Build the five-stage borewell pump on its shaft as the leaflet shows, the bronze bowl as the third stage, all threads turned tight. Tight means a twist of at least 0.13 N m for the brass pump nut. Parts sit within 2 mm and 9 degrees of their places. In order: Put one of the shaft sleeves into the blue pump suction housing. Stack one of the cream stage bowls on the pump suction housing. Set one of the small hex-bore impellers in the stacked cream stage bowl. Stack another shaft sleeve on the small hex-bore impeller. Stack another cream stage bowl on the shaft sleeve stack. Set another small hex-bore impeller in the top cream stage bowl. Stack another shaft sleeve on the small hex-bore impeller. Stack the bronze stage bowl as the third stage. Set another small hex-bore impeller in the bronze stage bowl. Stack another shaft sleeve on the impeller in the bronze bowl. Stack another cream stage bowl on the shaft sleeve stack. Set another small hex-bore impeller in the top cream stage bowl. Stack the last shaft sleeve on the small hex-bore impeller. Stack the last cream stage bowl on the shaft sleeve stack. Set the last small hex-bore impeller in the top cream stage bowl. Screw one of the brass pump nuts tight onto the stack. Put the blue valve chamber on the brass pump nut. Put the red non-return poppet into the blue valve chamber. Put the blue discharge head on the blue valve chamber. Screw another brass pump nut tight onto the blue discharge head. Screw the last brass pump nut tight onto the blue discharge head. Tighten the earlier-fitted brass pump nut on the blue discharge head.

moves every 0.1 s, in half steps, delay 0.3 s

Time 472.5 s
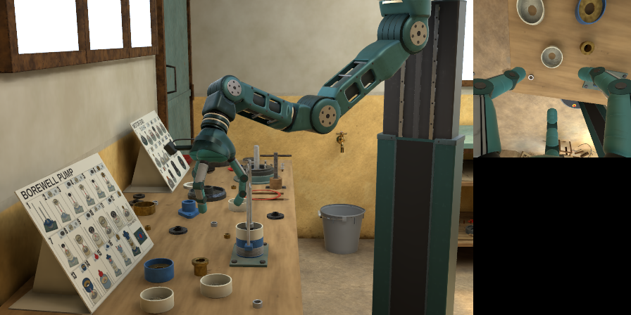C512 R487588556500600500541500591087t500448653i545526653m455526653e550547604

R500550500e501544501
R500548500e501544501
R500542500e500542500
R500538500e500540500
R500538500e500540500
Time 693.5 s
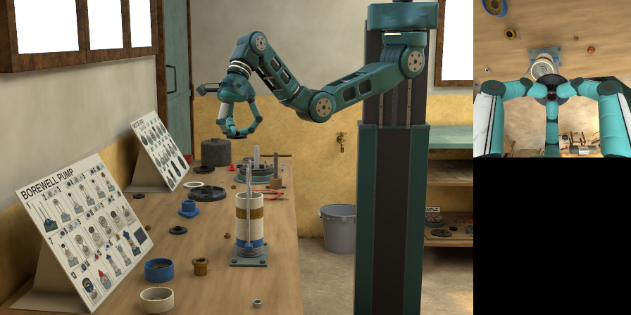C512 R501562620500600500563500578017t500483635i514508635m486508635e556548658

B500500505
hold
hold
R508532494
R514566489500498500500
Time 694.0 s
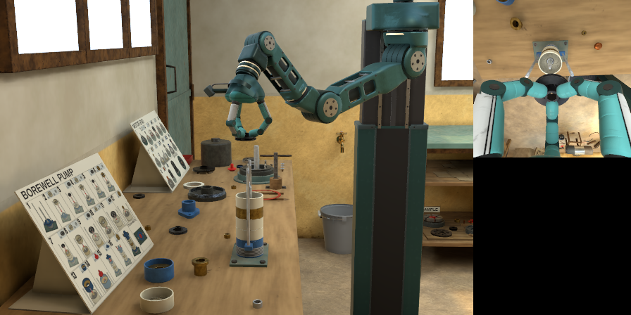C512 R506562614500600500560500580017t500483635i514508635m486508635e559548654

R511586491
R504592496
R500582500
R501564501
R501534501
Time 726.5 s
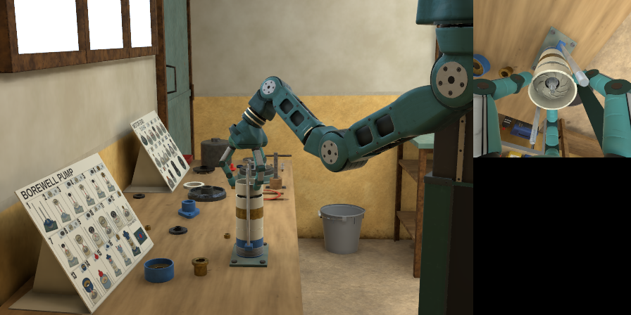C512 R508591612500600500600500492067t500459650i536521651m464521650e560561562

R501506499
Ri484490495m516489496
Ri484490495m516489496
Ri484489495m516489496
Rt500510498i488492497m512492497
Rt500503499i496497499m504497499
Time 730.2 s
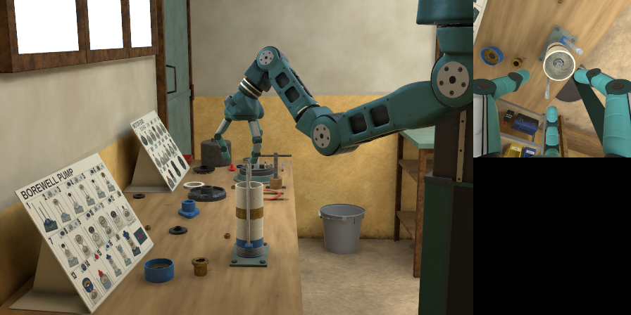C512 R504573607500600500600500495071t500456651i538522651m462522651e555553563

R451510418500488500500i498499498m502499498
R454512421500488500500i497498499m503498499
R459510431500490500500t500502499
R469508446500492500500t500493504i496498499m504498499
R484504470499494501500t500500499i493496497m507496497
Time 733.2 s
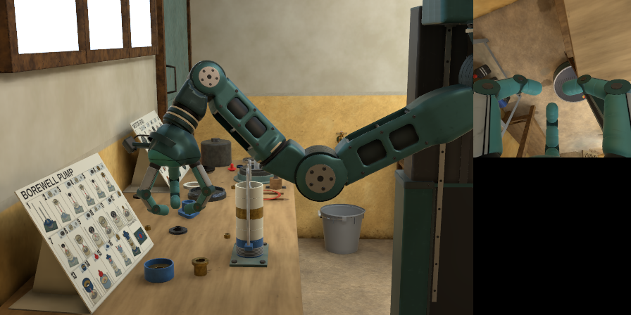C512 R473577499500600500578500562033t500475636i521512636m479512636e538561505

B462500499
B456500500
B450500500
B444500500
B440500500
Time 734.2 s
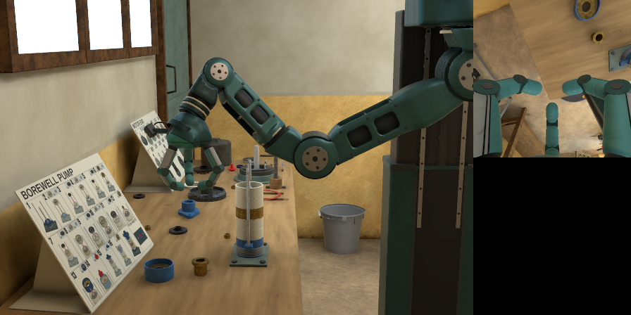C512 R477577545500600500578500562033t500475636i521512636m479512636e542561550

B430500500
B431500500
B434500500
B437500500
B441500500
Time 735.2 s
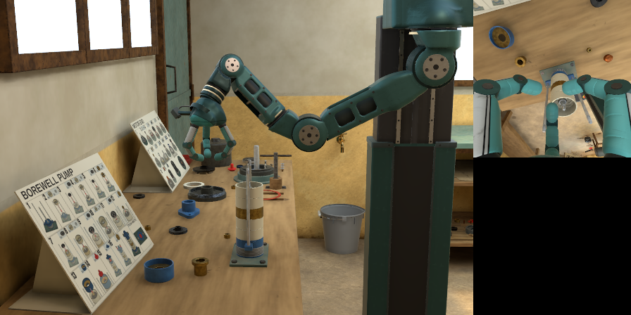C512 R482577617500600500578501562033t500475636i521512636m479512636e547561623

B478500500
B486500500
B494500500
B499500498
B500500493
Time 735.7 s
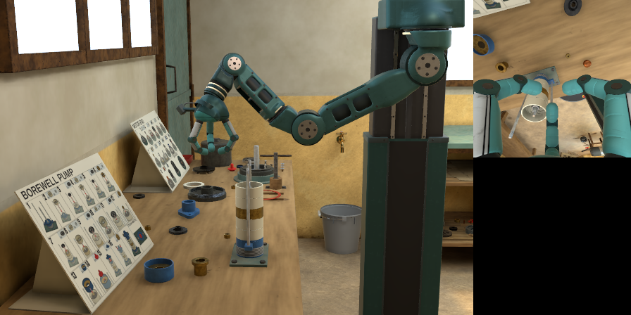C512 R484577636500600500578500562033t500475636i521512636m479512636e549560641

B500500485
B500500477
B500500471
R500500503 B500500465
B500500459
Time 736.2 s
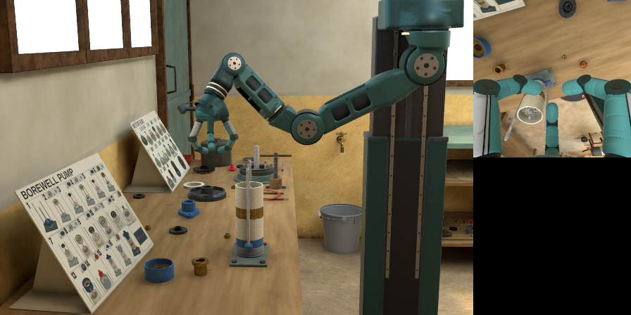C512 R483577640500600500580500560033t500475636i521512636m479512636e549560644

B500500453
R501500501 B500500447
B500500442
B500500437
B500500433
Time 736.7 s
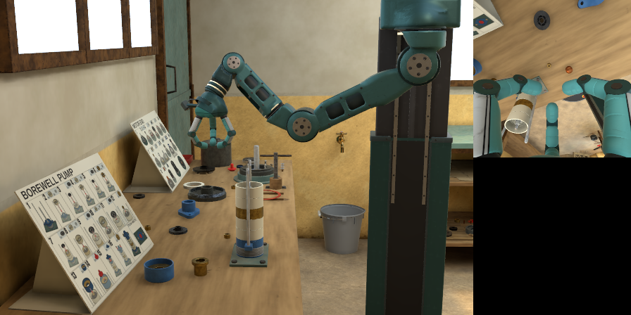C512 R483577660500600500588500548033t500475636i521512636m479512636e548560655

B500500429
B500500426
R501498501 B500500423
B500500420
B500500418
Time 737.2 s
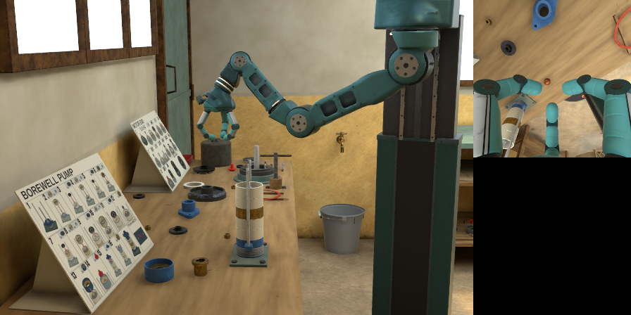C512 R487577691500600500596500528033t500475636i521512636m479512636e550560674

R500500500 B500500417
B500500417
B500500416
B500500416
B500500417
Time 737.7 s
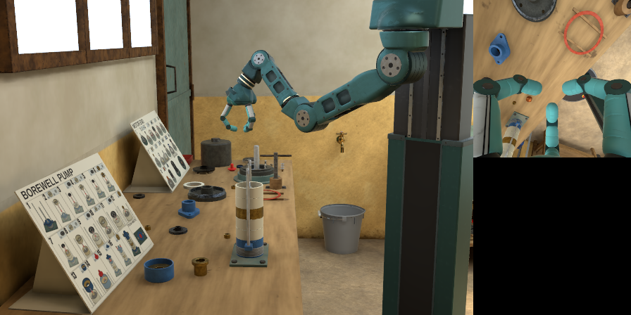C512 R507577735500600500600500495033t500475636i521512636m479512636e560560696

B500500419
B500500422
B500500424
B500500427
B500500431
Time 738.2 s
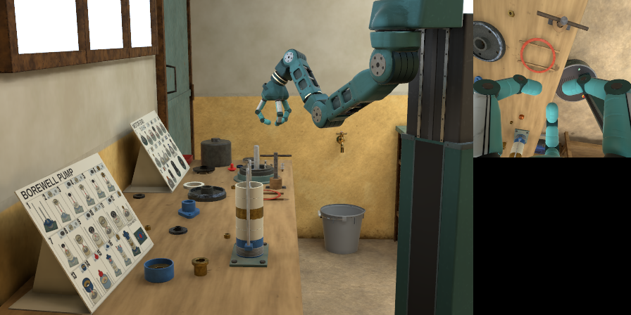C512 R538577768500600500593500464033t500475636i521512636m479512636e576560715

B500500435
B500500439
B500500444
R499500499 B500500450
B500500456
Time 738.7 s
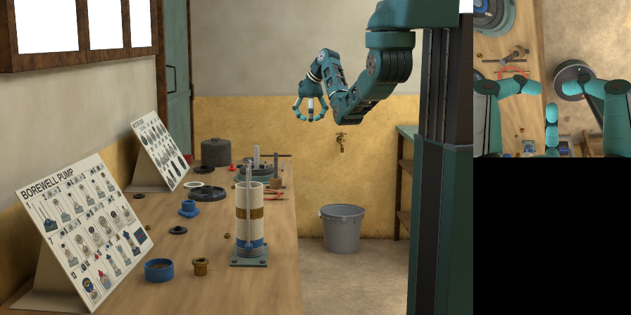C512 R572577787500600500580500440033t500475636i521512636m479512636e594560726

B500500462
B500500468
B500500474
R499500499 B500500481
B500500488
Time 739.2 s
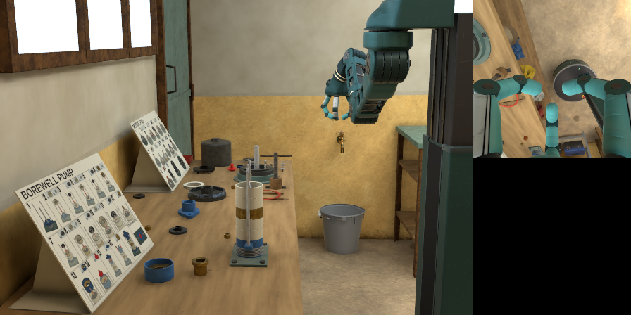C512 R597577795500600500568500426033t500475636i521512636m479512636e607560730

R497500500 B500500495
R497498500 B507500499
B518500500
B527500500
B525500500
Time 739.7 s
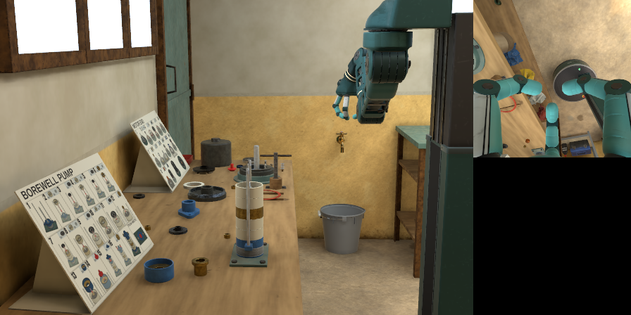C512 R606577796500600500563500422033t500475636i521512636m479512636e612561731

hold
hold
hold
hold
hold
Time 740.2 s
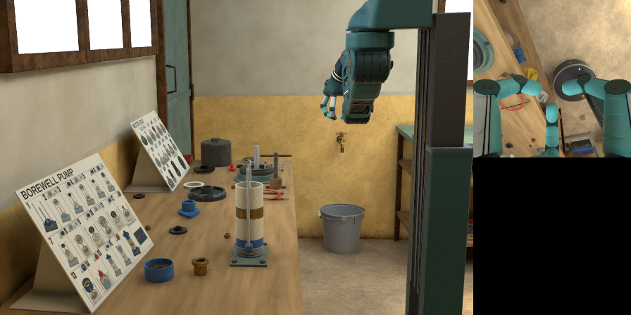C512 R593577797501600500563499422033t500475636i521512636m479512636e602560732

hold
hold
hold
hold
R473508482500494500500
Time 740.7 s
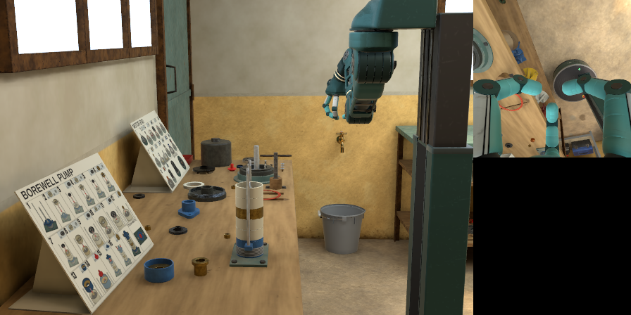C512 R596577797500600500563500422033t500475636i521512636m479512636e602560732

R436518465500486500500
R415524452500482500500
R411524445500480500500
R412526444500480500500
R412526441499478501500
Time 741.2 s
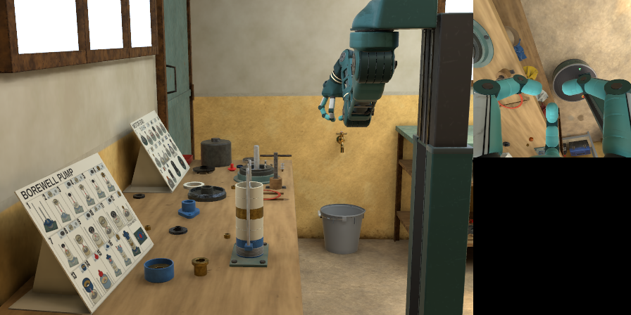C512 R590579793500600500566500425033t500475636i521512636m479512636e599564730

R413526440497478500500
R412526438499476499500
R412526438500476500500
R413526437499476501500
R418524435499474501500
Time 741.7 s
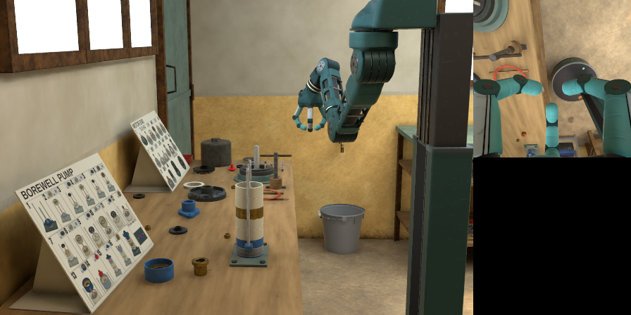C512 R565586777500600500580500440033t500475636i521512636m479512636e586575721

R419524434499474501500
R418526433499474501500
R418526433500474500500
R419526431500474500500
R420526430499474501500
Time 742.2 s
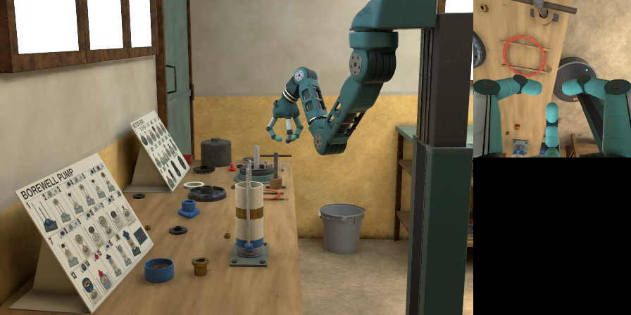C512 R544592762501600500591500459033t500475636i521512636m479512636e574583710

R422524428499472501500
R423524427499472501500
R423524427500474500500
R425526426500474500500
R425526423499474501500
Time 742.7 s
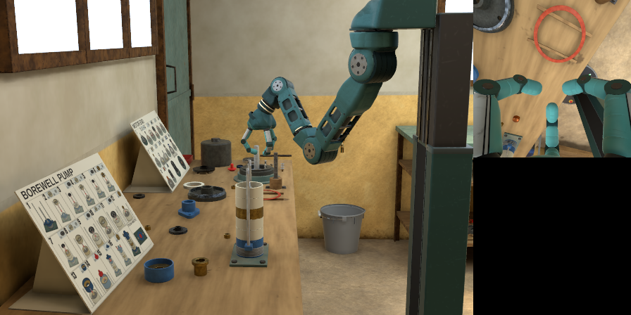C512 R520600740501600500599499486033t500475636i521512636m479512636e565587699

R427524423499474501500
R427524423500474503500
R429526421500474503500
R430526420499474501500
R432524418500474500500
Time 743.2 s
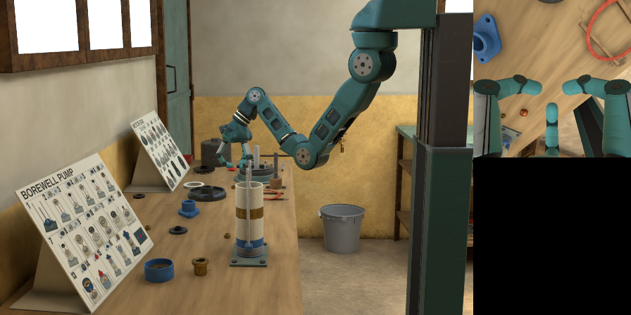C512 R499607719501600500599499511033t500475636i521512636m479512636e557589688

R433524417500476500500
R434526418499478501500
R436526417499478501500
R437524416500478503500
R439524414500478503500
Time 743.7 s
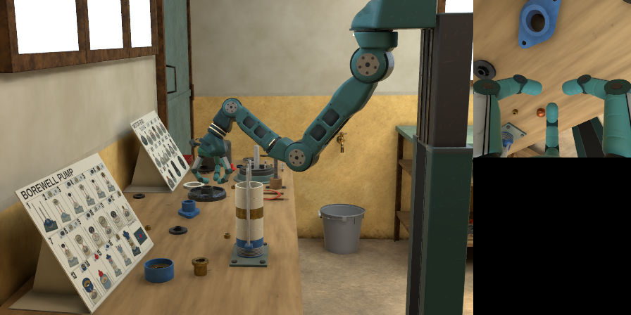C512 R480614697501600501594499535033t500475636i521512636m479512636e548587679

R441524417499480501500
R449522427499484501500
R459518442500486503500
R479508468
R494500492499498501500
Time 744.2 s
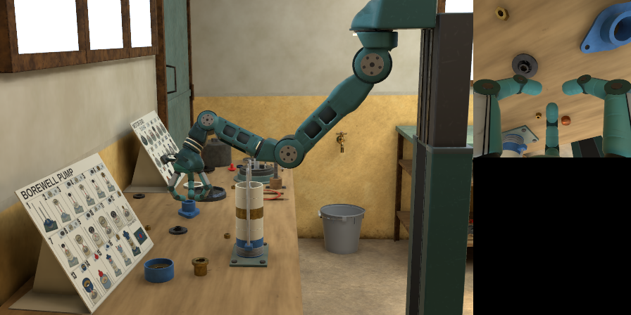C512 R462621674501600500585499553033t500475636i521512636m479512636e539582670

R501500501
hold
hold
hold
R496528496
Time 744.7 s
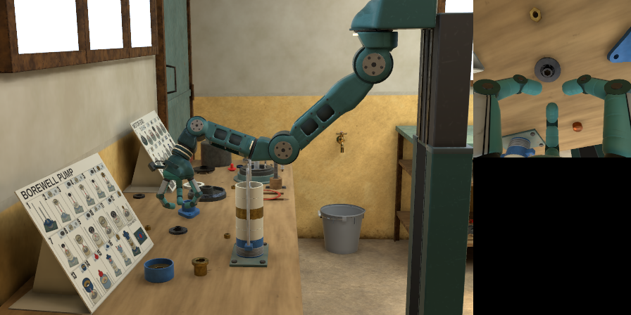C512 R457623666500600500581500559033t500475636i521512636m479512636e535579666

R494556492500498500500
R496564490
R497558494
R499546499
R500530500
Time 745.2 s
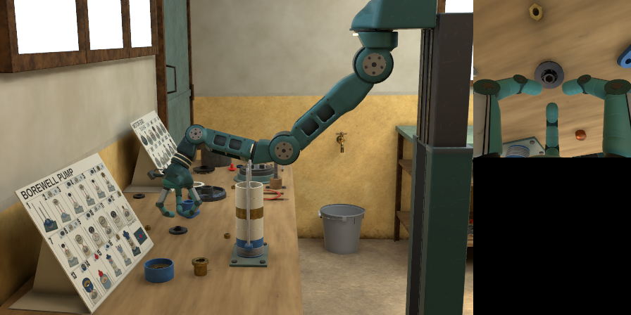C512 R456631665501600500581499559033t500475636i521512636m479512636e535579666

R500514500
hold
hold
R500500500
Rt500503500i498499500m502499500
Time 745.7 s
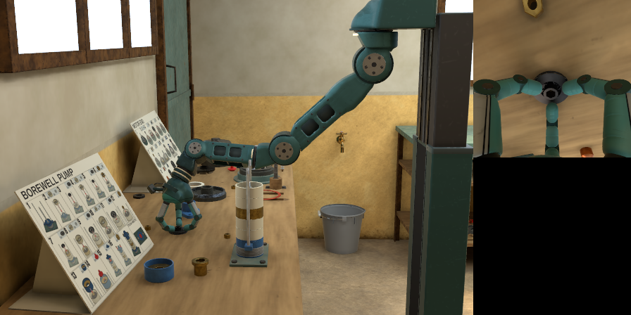C512 R456640664500600500580500559033t500475636i521512636m479512636e535579666

R497502500t500505500i496497500m504497500
R493502501t500505500
Rt500504500i496498500m504498500
Rt500503500i496498500m504498500
R500502500t500503500i496498500m504498500
Rt500503500i496498500m504498500
Rt500498500i496498500m499500500
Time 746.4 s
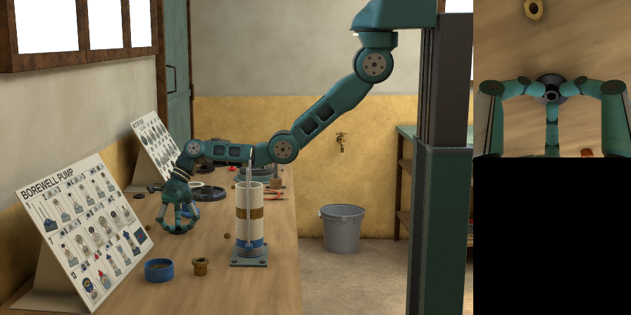C512 R455641664500600500581500559023t500481636i517510636m483510636e534578666

Rt500501499i498499498m502499498
Rt500503497i495497496m506497496
R500498500t500507496i493496494m509495494
R501470499t500505497i494497496m507495496
R504438496
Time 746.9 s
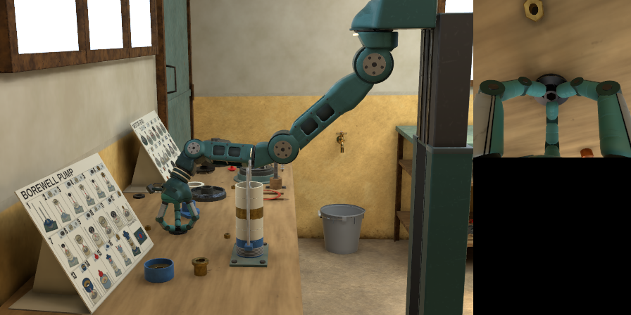C512 R455641664500600500581500559019t500481636i514508636m484509636e534578666

R520424480
R539428463500498500500t500505497i494496496m508495495
R559450449500494500500
R572470439500490497500
R577480436500490497500
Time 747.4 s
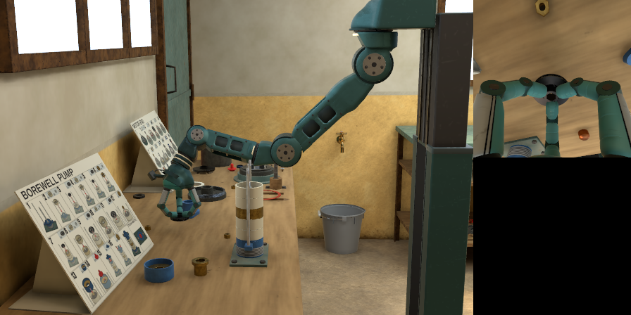C512 R458628661500600500580500559017t500483635i513508635m485508636e536580665

R577482436500490497500
R579482437500488497500
R576482440499488499500
R566486447499488499500
R552488459500490497500
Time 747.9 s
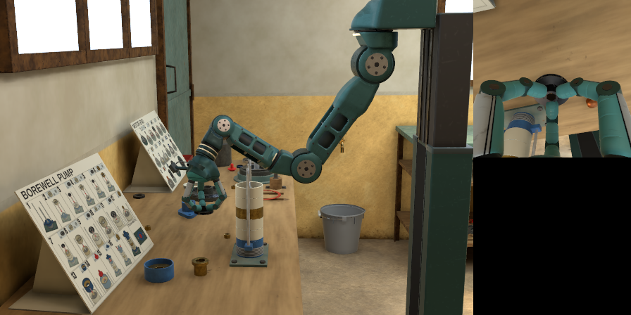C512 R478620645500600500575500566017t500483635i513508635m485508636e549591658

R530494479
hold
hold
hold
R500498500
